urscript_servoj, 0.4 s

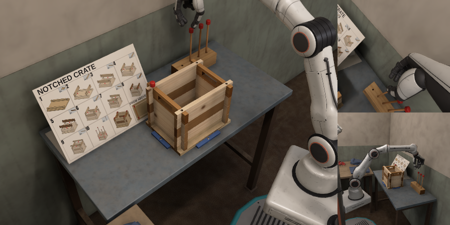R joints 29 26 62 2 69 -54, 729 -267 1081, 2 0 -100, 100 1 2, 24, tips 22 44 176, 33 90 178, 9 89 178, -14 57 94, -30 55 85. Torso joints 401. Base. Camera 133 920 1925, 35 -60 -72, -87 -50 0
servoj([0.4992, 0.4603, 1.0839, 0.0289, 1.1981, -0.9367])
rq_move(211)
set_thumb([0.022, 0.044, 0.176])
set_index([0.033, 0.090, 0.178])
set_middle([0.009, 0.089, 0.178])
set_ring([-0.014, 0.057, 0.094])
set_little([-0.030, 0.055, 0.085])
set_torso([0.401])
set_base([0.000, 0.000, 0.0000])

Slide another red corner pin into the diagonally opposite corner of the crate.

servoj([0.5495, 0.5498, 0.9843, 0.0288, 1.2543, -1.0005])
rq_move(210)
set_thumb([0.022, 0.045, 0.176])
set_little([-0.029, 0.055, 0.084])
